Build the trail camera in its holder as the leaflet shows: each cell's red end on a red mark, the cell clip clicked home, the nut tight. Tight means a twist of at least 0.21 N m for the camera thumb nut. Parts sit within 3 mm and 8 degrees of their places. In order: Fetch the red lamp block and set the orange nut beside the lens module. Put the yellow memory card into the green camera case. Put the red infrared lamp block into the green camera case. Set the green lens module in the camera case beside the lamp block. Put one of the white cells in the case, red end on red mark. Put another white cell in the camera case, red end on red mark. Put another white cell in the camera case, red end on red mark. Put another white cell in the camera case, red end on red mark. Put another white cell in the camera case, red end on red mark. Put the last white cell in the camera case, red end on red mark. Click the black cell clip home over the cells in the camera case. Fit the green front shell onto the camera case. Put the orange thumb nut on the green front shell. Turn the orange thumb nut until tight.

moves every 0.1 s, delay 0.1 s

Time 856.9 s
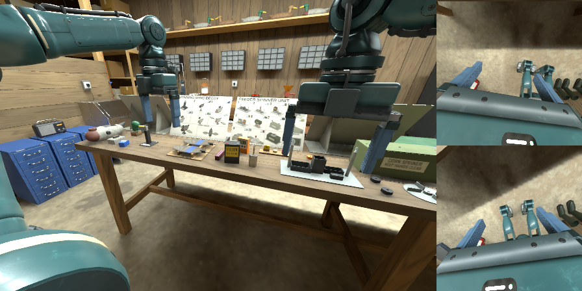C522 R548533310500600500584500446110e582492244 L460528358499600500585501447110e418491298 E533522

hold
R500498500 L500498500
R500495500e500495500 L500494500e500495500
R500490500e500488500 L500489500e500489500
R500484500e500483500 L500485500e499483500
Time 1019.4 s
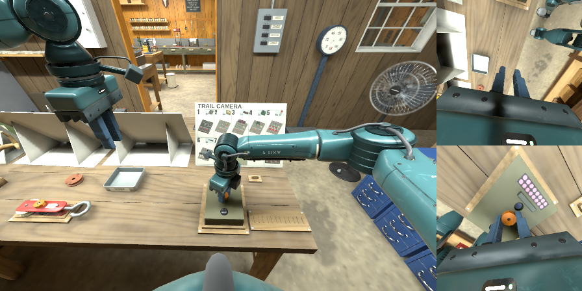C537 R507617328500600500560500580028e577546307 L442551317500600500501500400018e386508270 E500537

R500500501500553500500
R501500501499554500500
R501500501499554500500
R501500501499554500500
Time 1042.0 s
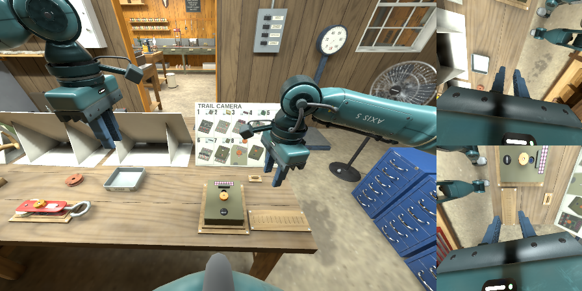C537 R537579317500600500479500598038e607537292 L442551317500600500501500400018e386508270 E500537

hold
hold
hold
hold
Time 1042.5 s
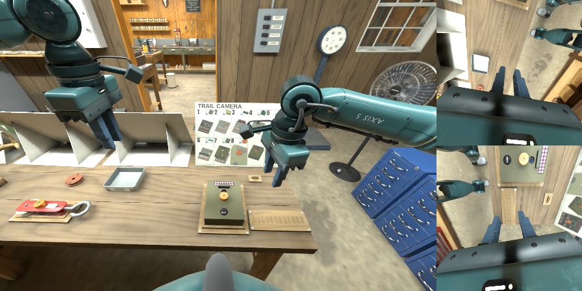C537 R537579317500600500479500598038e607537292 L442551317500600500501500400018e386508270 E500537

done
